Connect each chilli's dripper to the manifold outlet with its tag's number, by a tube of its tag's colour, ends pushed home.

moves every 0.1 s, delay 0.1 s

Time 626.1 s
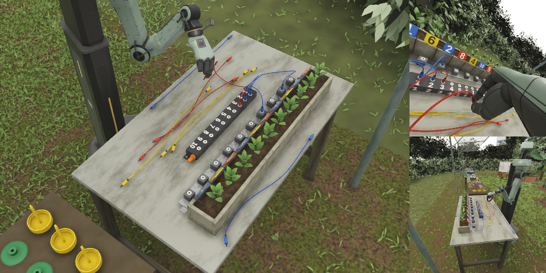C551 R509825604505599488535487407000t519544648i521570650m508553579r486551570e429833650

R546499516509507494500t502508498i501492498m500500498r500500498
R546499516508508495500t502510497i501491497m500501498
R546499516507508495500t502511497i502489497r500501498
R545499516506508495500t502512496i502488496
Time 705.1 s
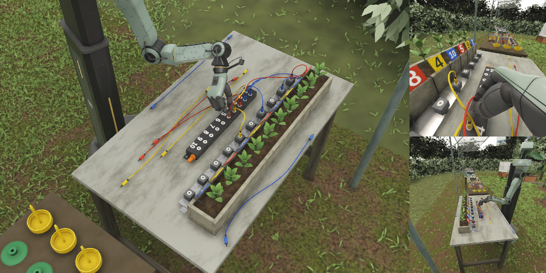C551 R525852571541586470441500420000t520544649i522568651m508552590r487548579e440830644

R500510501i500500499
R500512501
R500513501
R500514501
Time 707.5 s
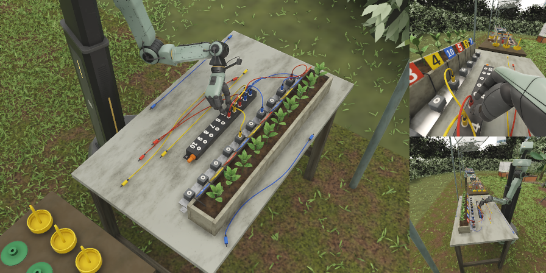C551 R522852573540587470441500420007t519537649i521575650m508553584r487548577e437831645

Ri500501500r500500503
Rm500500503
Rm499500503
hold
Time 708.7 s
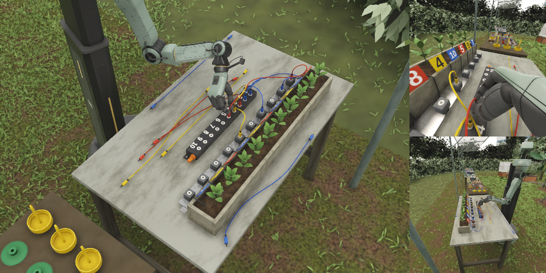C551 R526851572540587470441500420000t520545647i522568648m508552586r487549577e441829644

Rt499497501i499504501
Rt501508498i501492498m500500498r500500499
Rt500501500i500499500m500501500r500500501
Rt500503501i500498501r500500501
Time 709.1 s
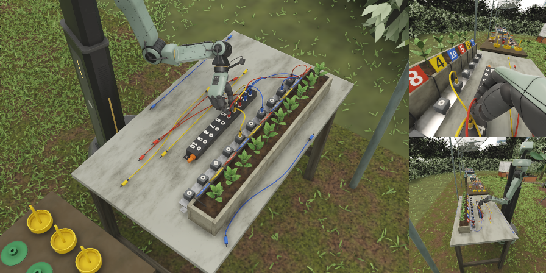C551 R526851572540587470441500420000t520544647i522568649m508552588r487549579e441829644

Rt500498501i500501501r500500501
Rt500508498i501492498m500500498r500500497
Rt501516494i503483494m500500496
Rt500499500i499500500m500499501r500500501
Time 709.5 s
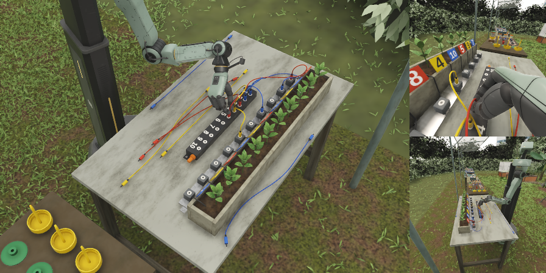C551 R526851572540587470441500420000t520545648i522567650m508553588r487549578e441829644

Rt500505499i501495499m500499501r500500501
Rt501512497i502489496m500500497r500501497
Rt502516495i503484494m500500496r500500496
R499502500i502485494m500500496
R499505500t501512496i502488496m500500496r500500497
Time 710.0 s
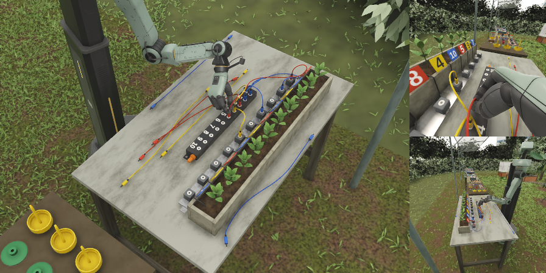C551 R526852572540587470441500420000t520547648i522566650m508552584r487549575e441830644

R499507500t501510497i502489497r500500497
R499508501t501509497i502491497m500500496r500500497
R499510501t500508498m500500496r500501497
R499512500t499507498i500493497r500501497
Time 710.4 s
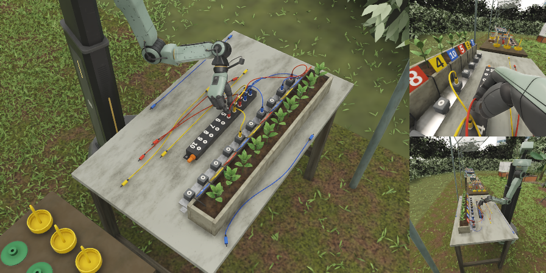C551 R526852572541586470441500420000t521546648i523566650m508553580r487549572e440830644

R499514500t500506498i500494498m500501497r500501497
R499515500m500501498r500501497
R498515501t500509497i501494498m500501498
R499517501t500511497i501492498r500502499
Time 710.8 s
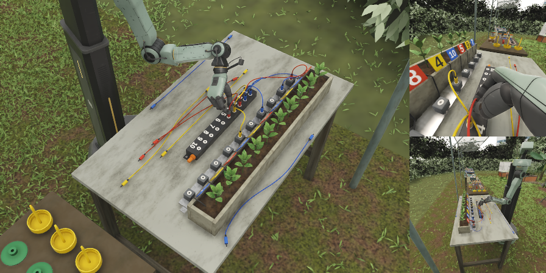C551 R525853572541586469441500420000t521544648i523564649m508554577r487550568e439830644

R500517502t500513496i501491497
R501517503t500515496i501490497
R500518502t500514496i501491497
R499518500t500513496
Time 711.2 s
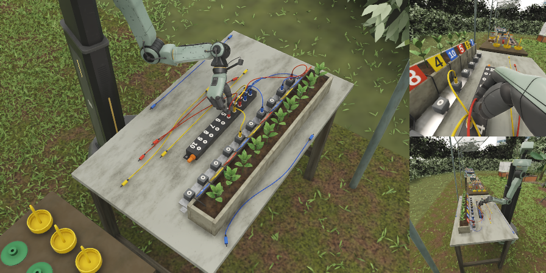C551 R525853572542585469440500420000t521544649i523564649m508554576r487552568e439830644

Rt499511497i500493498
Rt499510497i500494498
Rt499509497i500495498
Rt499508498i500496499
R499519501
R498521500t499511497i501493498
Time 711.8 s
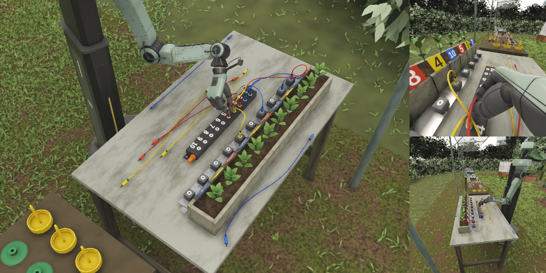C551 R525853572542585469441500420000t522544649i523564649m508554576r487552568e439830644

R496523500
R497522499i500494498
R498519500t497510497i500495498
R499519500t497509497
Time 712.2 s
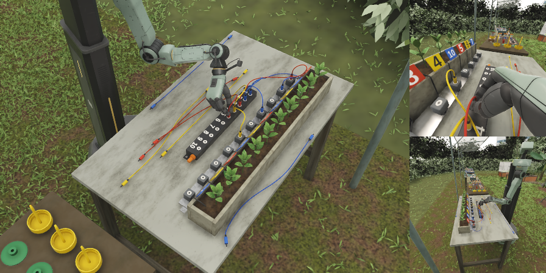C551 R525854571542585469441500419000t524544649i523564649m508554576r487552568e438830644

R500519501t496509497
Rt496511497i500494499
R499518502t497514496i501490497
Rt497516495i501488496
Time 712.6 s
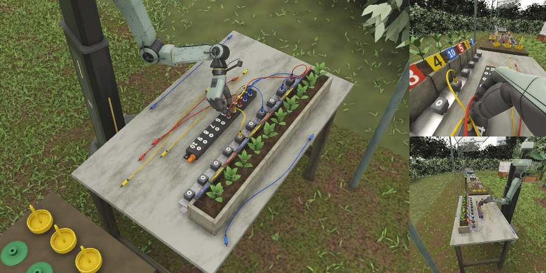C551 R525854571542585469441500420000t524544649i523564649m508554576r487552568e439830644

Rt497514495i501490496
R498519502t497512496i501492497
Rt497510497i501494498
hold
Rt496511497i500493498
R499517501i500492498
R500509500
R500502500i501493498
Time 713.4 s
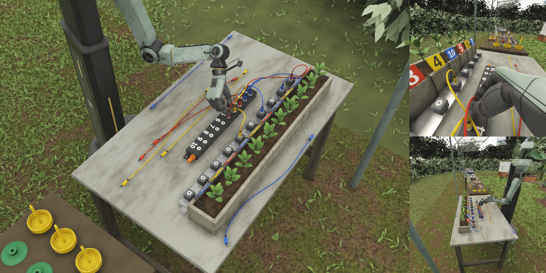C551 R525854571542585469441500420000t524544649i523564649m508554576r487552568e439830644

R500500500t497510497i500494498
R500500500t498508497i500495498
Rt498505498i500498499m500500502r500499502
Rt498499499i499504500m500499505r500497507
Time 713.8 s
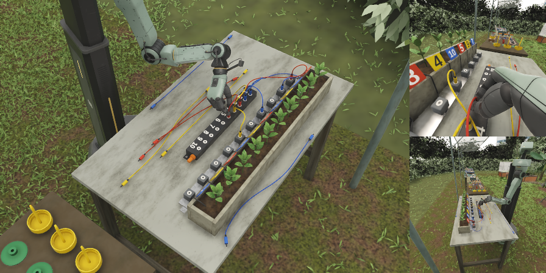C551 R525854571540587470441500420000t521544649i522565650m508554576r487552568e440830644

Rt498495500i499508501m500497510r500498508
Rt498495500i499508501m500499511r500499507
Rt498495500r500499506
Rt500498500
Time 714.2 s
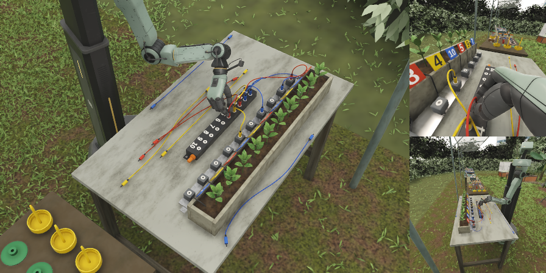C551 R525854571540587470441500420004t520539649i521573651m508552587r487550576e440830644

Rm500500502
R499499501m500500501
R493493507t500499500i500502499
R487487515
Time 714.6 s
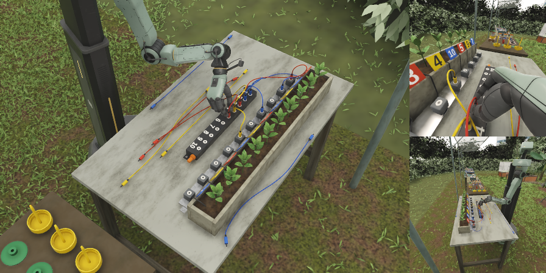C551 R524853571540587470441500420006t520538649i521574651m508552589r487548580e438830644

R485479525
R485475530501499502500
R480475524505492508500
R473480512509485515500
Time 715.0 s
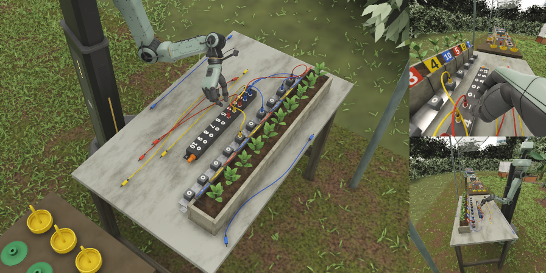C551 R516842583537589475445499417008t519537649i521576650m508552590r487548580e434832647

R467490496509481519500
R465499482507480520500
R466504475506480522500
R467507473505481523500
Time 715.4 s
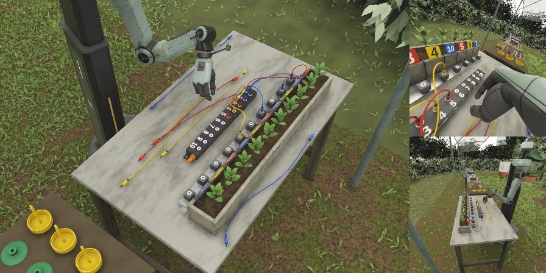C551 R502841580517598492469498405008t519537649i521576650m508552590r487548580e432832644

R469509473503481524500
R469509474501481525500
R469509475501482526500
R469510476501483527500
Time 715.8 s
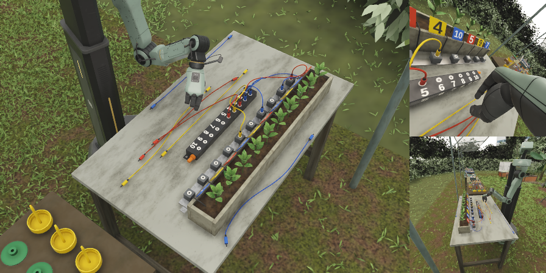C551 R484845567476597497502497400008t519537649i521576650m508552590r487548580e431832641

R469510476498483526500
R468511477495481524500
R467511479493481523500
R466512480491481523500
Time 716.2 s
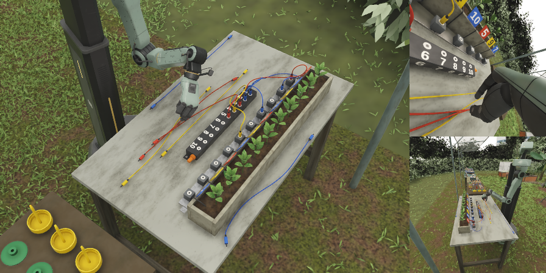C551 R468849556444581481530498405008t519537649i521576650m508552590r487548580e425833643

R466513480489480522500
R466514480488481520500
R469516482489484516500
R473517484490487512500
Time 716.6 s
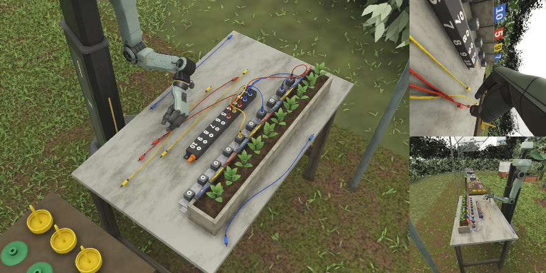C551 R453854545432557454555498417008t519537649i521576650m508552590r487548580e412835654

R481519489494492507500
R490519495
R497513498
hold
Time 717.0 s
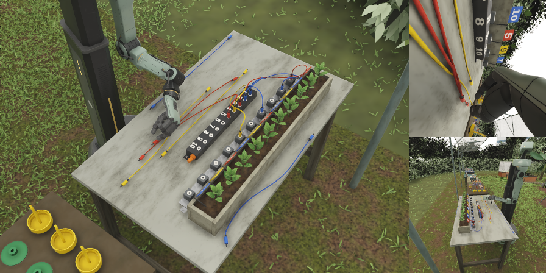C551 R447861542432550446561498421008t519537649i521576650m508552590r487548580e407835658

hold
hold
hold
R500505499501500499500
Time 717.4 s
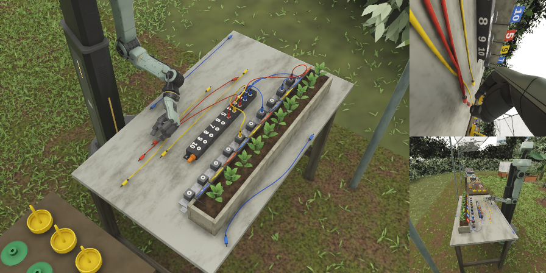C551 R448861542432550446561497421008t519537649i521576650m508552590r487548580e407835658

R500511499501501498500
R500512499501501498500
R499510500
R496506504500501500500
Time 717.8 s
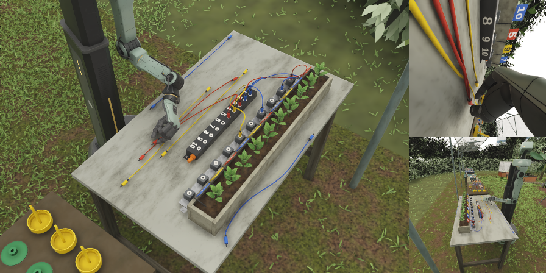C551 R447866542433552448560497420008t519537649i521576650m508552590r487548580e408835658

R492502508500503500500
R493500508500504500500
R495500506500504500500
R497503505500505500500
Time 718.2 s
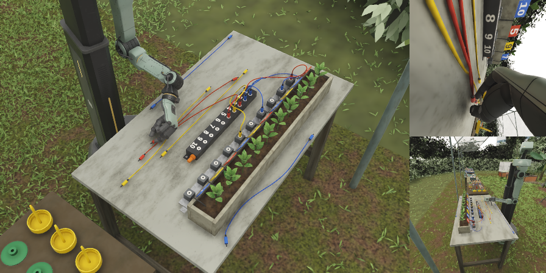C551 R444866545430552452555497417008t519537649i521576650m508552590r487548580e406835659

R497506504500505500500
R496504506500506500500
R494503508501506500500i500498500
R496502506501504500500
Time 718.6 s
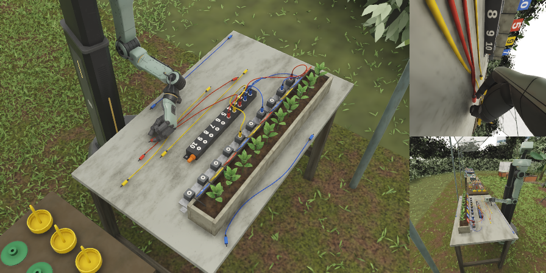C551 R443868548427553457549497413008t519537649i521577650m508552590r487548580e407835658

hold
R500500500
hold
R500500499500501500500
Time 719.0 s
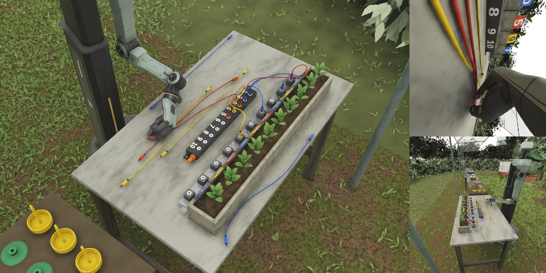C551 R442868548426553458547497412008t519537649i521576650m508552590r487548580e407835658

R503501498499506502500
R505503496499510503500t500501500
R505504497500507502500t500504500i500496500
R502504499500503501500
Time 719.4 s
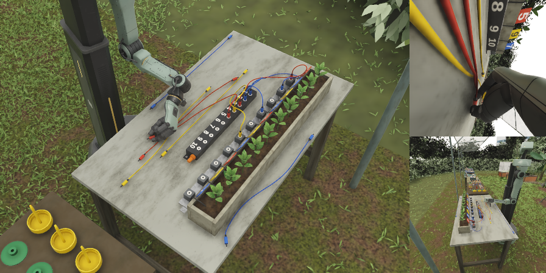C551 R444868547421550465539497408007t519538649i521575650m508552590r487548580e412835653

R500504501t501501500i500501500
Rt501505499i501495499m500500499r500500499
Rt501508498i501491498m500500496r500500497
Rt502510497i502488497r500500496
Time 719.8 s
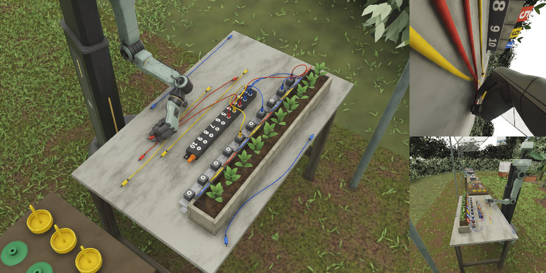C551 R444869547420549466538496407001t519543648i521574650m508552588r487548579e413835652

R499502501m500500496
R499500502i502489497m500500496r500500497
R499498502m500500496r500500497
R499494501m500500496r500500497
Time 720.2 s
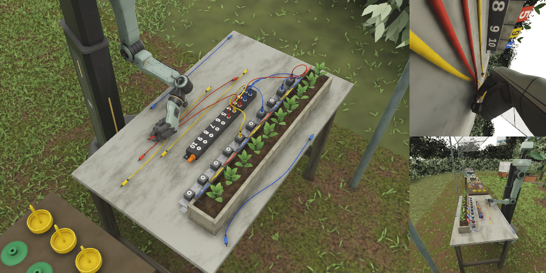C551 R444868548420550466538497407000t520544647i522571650m508553583r487549574e413835653

R499488500t500504499i501495498m500500496r500501497
R500485500t500502500i500498499m500500496r500501497
R500484500m500501498r500501498
R500484500r500501499
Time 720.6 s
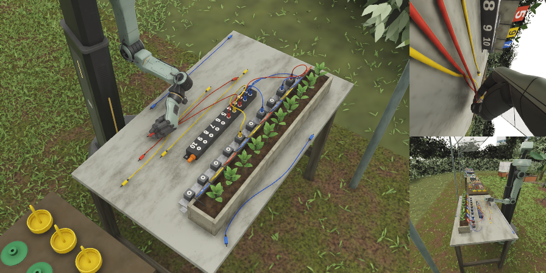C551 R444861548420550466538497408000t520543648i521572650m508553578r487550571e413835653

R500489500m500500502r500501500
hold
hold
hold
R505487503t500504499r500500501
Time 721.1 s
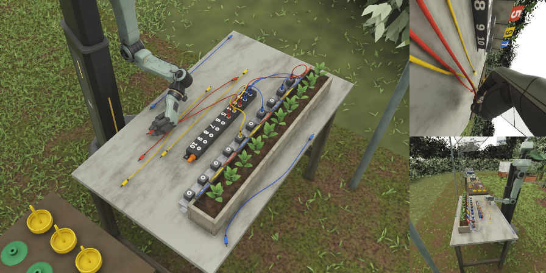C551 R444859548420550466538498408000t520543648i521572650m508553580r487550571e413835653

R511473506500500499500m500500499
R515461508500501494500t500505498i500496499r500500499
R518454509501503489500t500506498i501494498m500501498
R523451508501505486500t500507498i501493498m500501497r500501497
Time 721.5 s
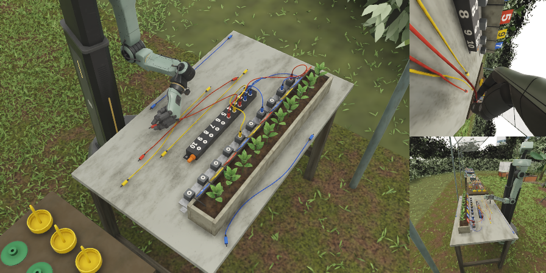C551 R449846550423555466537495407000t520544648i521572650m508553580r487550571e417834650

R528452507501507484500t500507498i501491498
R535457505501508482500t501509497m500500498
R542464502500508481500t501510497i502490497r500500499
R546472500500507480500
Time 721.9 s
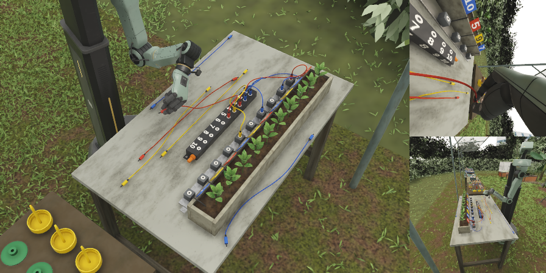C551 R463828553437573474526488404000t519545648i521571650m509554577r487551568e432831639

R549477499499507479500t501509498m500500499
R549480498499507477500t501508498i501492498
R549482497499507476500t501509497i501491497
R548483497499507475500t501510497i501490497
